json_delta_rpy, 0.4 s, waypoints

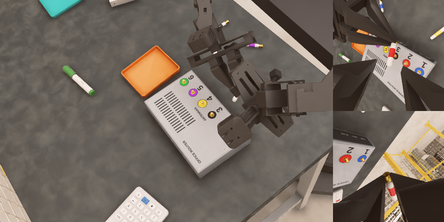R 452 -20 141, 20 82 -53, -78 46 42, 8. L 474 24 180, 9 -62 -78, -11 77 -62, 33. Camera 708 358 916, -11 -48 -87, -83 53 -18

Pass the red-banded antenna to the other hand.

{"right": {"grip": 0.06}, "left": {"position": {"x": 2.6, "y": -6.7, "z": -9.7}, "rotation": {"roll": 0.6, "pitch": -0.1, "yaw": -0.3}, "grip": 0.33}}
